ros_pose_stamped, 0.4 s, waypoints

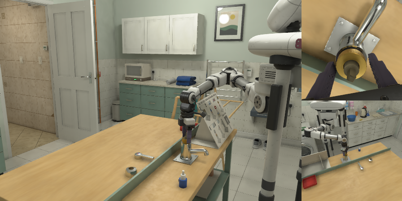R 541 221 935, -1 0 -100, -92 38 1, 57. Base. Camera -361 1059 1407, 81 -55 -21, -56 -83 0
pose: {position: {x: 0.5408, y: 0.2215, z: 0.9348}, orientation: {x: 0.555, y: -0.832, z: -0.002, w: 0.002}}
gripper: {position: 0.0569}
base: {forward: 0.0000, left: 0.0000, turn_left: 0.000}

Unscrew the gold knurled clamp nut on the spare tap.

pose: {position: {x: 0.5411, y: 0.2213, z: 0.9349}, orientation: {x: 0.142, y: -0.990, z: 0.001, w: 0.003}}
base: {forward: -0.0001, left: 0.0002, turn_left: 0.000}
